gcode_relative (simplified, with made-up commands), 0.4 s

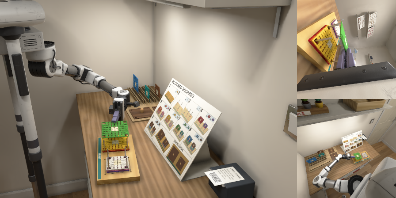R 452 -315 109, -62 -77 -14, -6 -13 99, 4. Base. Camera -34 -1385 702, 49 78 -38, 85 -53 0

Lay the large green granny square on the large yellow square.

G91 G1 X-2.0 Y-1.9 Z-2.7 A0.0 B0.0 C0.0 S0.0
